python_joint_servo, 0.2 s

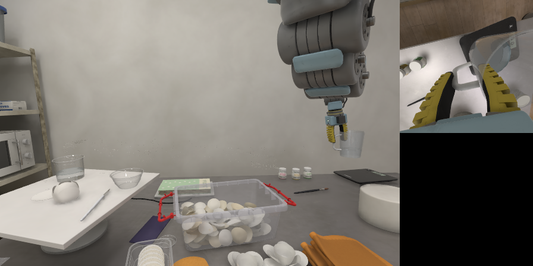R joints 39 33 -9 -3 -4 -28 -30, 765 -354 201, 2 -15 -99, 17 -97 15, 40. Torso joints 316. Base. Camera -364 182 410, 98 16 -14, 16 -99 -4
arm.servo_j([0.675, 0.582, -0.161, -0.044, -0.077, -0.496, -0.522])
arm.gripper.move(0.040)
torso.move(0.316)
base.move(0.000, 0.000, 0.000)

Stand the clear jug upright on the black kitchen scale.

arm.servo_j([0.745, 0.585, -0.173, -0.079, -0.069, -0.445, -0.682])
arm.gripper.move(0.032)
